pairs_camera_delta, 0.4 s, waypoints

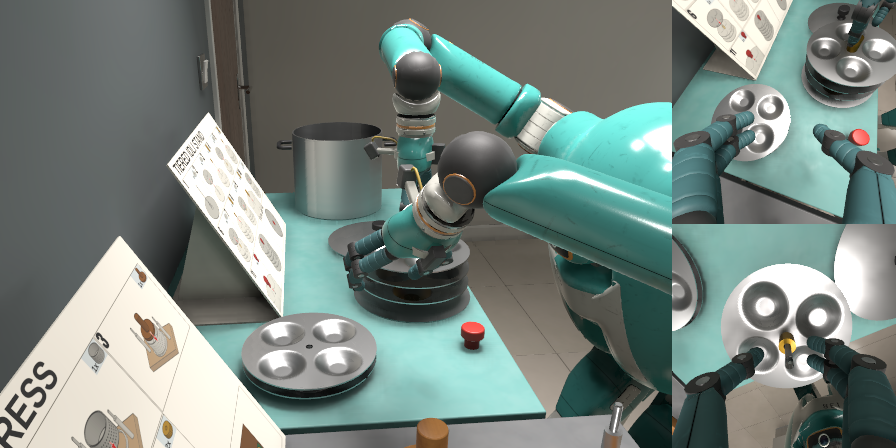R 128 -4 938, 3 93 37, 32 -36 88, 47, tips 0 -31 146, 12 33 147, -12 33 147. L 66 62 727, -28 48 83, 94 -3 33, 64, tips 0 41 146, 12 -40 147, -12 -40 147. Base. Camera 1356, -2 -93 -36

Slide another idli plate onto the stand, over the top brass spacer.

R: position x=-25 y=-46 z=-29 rotation rx=-9.1 ry=-22.9 rz=-6.1 grip=+17 thumb thumb_x=+0 thumb_y=-11 thumb_z=+0 index index_x=+0 index_y=+8 index_z=+0 middle middle_x=+0 middle_y=+6 middle_z=+0 | L: position x=-65 y=+80 z=-44 rotation rx=-0.5 ry=+4.3 rz=+1.4 grip=+1 thumb thumb_x=+0 thumb_y=+1 thumb_z=+0 index index_x=+0 index_y=+0 index_z=+0 middle middle_x=+0 middle_y=-1 middle_z=+0 | base forward=+0 left=+0 turn_left=+0.0
